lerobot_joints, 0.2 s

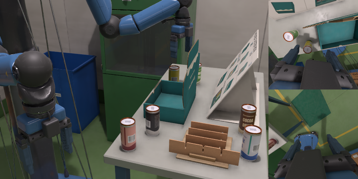R joints 5 20 87 0 -107 -5, 552 -258 1011, 0 0 -100, 0 -100 0, 94. L joints 47 13 103 0 -115 -47, 369 516 1044, 0 1 -100, 0 -100 -1, 94. Torso joints 845. Base. Camera 1106 -519 1447, -64 64 -42, 71 70 -2
{"right_j1.pos": 4.7, "right_j2.pos": 20.0, "right_j3.pos": 86.7, "right_j4.pos": 0.0, "right_j5.pos": -106.6, "right_j6.pos": -4.7, "right_grip.pos": 100, "left_j1.pos": 46.6, "left_j2.pos": 12.7, "left_j3.pos": 102.7, "left_j4.pos": 0.0, "left_j5.pos": -115.2, "left_j6.pos": -46.6, "left_grip.pos": 100, "t1.pos": 845.0, "forward.pos": 0.0, "left.pos": 0.0, "turn_left.pos": 0.0}

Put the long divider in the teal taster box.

{"right_j1.pos": 3.8, "right_j2.pos": 19.9, "right_j3.pos": 87.1, "right_j4.pos": -0.4, "right_j5.pos": -107.0, "right_j6.pos": -3.9, "right_grip.pos": 100, "left_j1.pos": 47.3, "left_j2.pos": 13.3, "left_j3.pos": 101.1, "left_j4.pos": 0.3, "left_j5.pos": -114.6, "left_j6.pos": -47.2, "left_grip.pos": 100, "t1.pos": 845.0, "forward.pos": -1.2, "left.pos": 26.5, "turn_left.pos": 1.7}
